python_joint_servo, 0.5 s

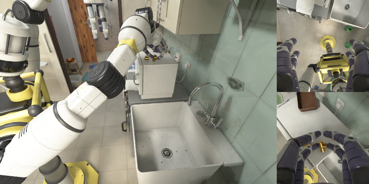R joints 123 4 -94 44 105 -77 106, 969 10 703, 52 27 -81, 45 -89 0, 7, tips 29 -18 231, 29 14 229, -29 29 234, -29 -30 234. L joints 161 -1 -138 48 -13 115 -65, 564 93 881, 0 0 -100, -16 -99 0, 202, tips 29 117 235, 29 -117 235, -29 -117 234, -29 117 235. Torso joints 448. Camera 335 -835 1059, 40 72 -57, 87 -49 0
right.servo_j([2.151, 0.066, -1.643, 0.763, 1.828, -1.344, 1.844])
right.gripper.move(0.007)
right.move_thumb(0.029, -0.018, 0.231)
right.move_index(0.029, 0.014, 0.229)
right.move_middle(-0.029, 0.029, 0.234)
right.move_ring(-0.029, -0.030, 0.234)
left.servo_j([2.813, -0.024, -2.416, 0.845, -0.229, 2.009, -1.131])
left.gripper.move(0.202)
left.move_thumb(0.029, 0.117, 0.235)
left.move_index(0.029, -0.117, 0.235)
left.move_middle(-0.029, -0.117, 0.234)
left.move_ring(-0.029, 0.117, 0.235)
torso.move(0.448)

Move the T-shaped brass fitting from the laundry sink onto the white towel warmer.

right.servo_j([2.140, 0.083, -1.643, 0.804, 1.818, -1.330, 1.866])
right.gripper.move(0.006)
right.move_index(0.029, 0.015, 0.230)
right.move_middle(-0.029, 0.014, 0.229)
right.move_ring(-0.029, -0.014, 0.229)
